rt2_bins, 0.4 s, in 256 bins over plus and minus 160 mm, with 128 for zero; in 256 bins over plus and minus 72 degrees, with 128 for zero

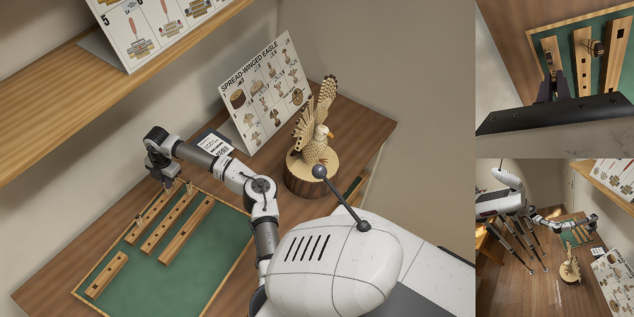R 842 -247 936, 0 0 -100, -99 -10 0, 10. Base. Camera 82 341 2209, 39 -50 -78, -80 -60 -1

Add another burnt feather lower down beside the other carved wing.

0 128 128 131 128 128 128 255 128 128 128
